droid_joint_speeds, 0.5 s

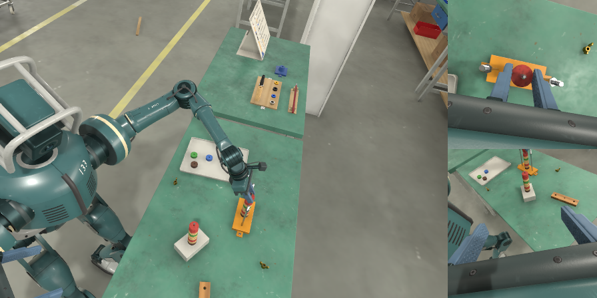R joints 50 68 6 128 -53 83 -7, 303 -199 354, 29 81 -50, 95 -31 4, 110. L joints -48 122 43 97 -94 59 53, 558 396 145, 47 15 -87, 29 -96 -1, 30. Torso joints 259. Base. Camera 683 -264 1045, -26 64 -72, 86 50 14

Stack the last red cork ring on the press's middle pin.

[0.00, 0.00, 0.00, 0.00, 0.00, 0.00, 0.00, 0.00, -0.03, -0.01, -0.02, 0.00, -0.01, -0.05, 0.01, 0.99, 0.000, 0.000, 0.000, 0.000]
